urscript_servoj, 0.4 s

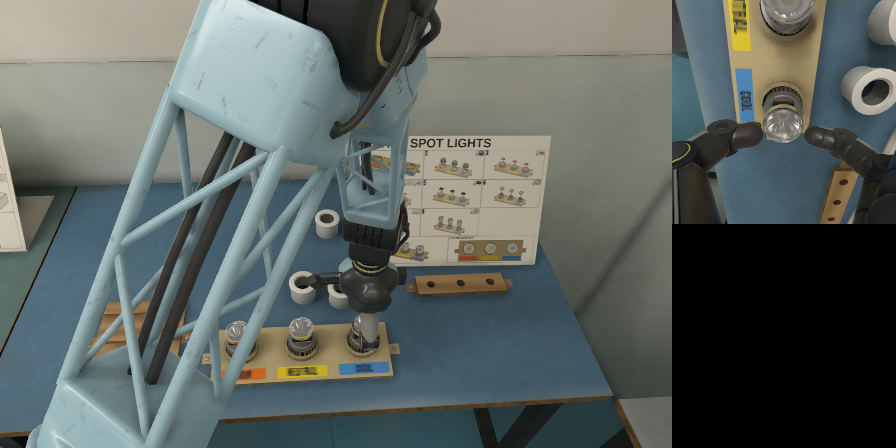R joints 46 33 11 127 -18 21 -19, 471 -303 87, 0 -1 -100, 100 -2 0, 41, tips 0 -33 158, 30 124 158, 0 31 160, -30 125 157. Torso joints 542. Base. Camera -16 -194 873, 69 -7 -72, -8 -100 2
servoj([0.8040, 0.5760, 0.1979, 2.2111, -0.3074, 0.3735, -0.3327])
rq_move(187)
set_thumb([0.000, -0.033, 0.158])
set_index([0.030, 0.124, 0.158])
set_middle([0.000, 0.031, 0.160])
set_ring([-0.030, 0.125, 0.157])
set_torso([0.542])
set_base([0.000, 0.000, 0.0000])

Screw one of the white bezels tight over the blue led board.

servoj([0.8037, 0.5767, 0.1979, 2.2104, -0.3075, 0.3744, -0.3327])
rq_move(100)
set_thumb([0.000, -0.069, 0.179])
set_index([0.030, 0.103, 0.172])
set_middle([0.000, 0.067, 0.180])
set_ring([-0.030, 0.108, 0.170])
set_base([0.000, 0.000, -0.0001])
